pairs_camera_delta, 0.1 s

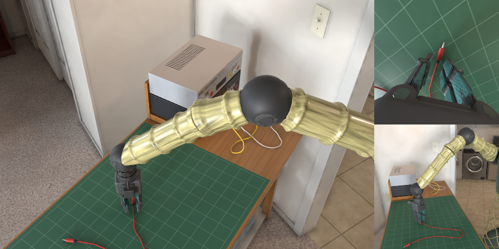R -184 267 1300, 1 73 68, 99 -9 8, 28. Camera 1105, 0 -74 -68

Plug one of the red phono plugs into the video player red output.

position x=+0 y=+7 z=+7 rotation rx=+0.0 ry=-0.1 rz=+0.1
